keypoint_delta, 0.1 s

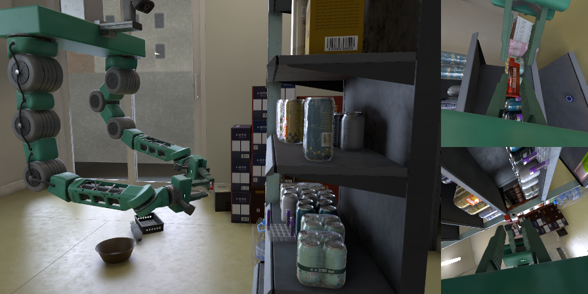R -48 301 1111, 74 3 67, -15 98 13, 36. L -33 300 1141, 51 28 -81, -14 96 24, 23. Base. Camera 497, 0 14 99, 100 1 0

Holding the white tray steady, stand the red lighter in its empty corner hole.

R509500509 L500500500503478495497522506 B500500500
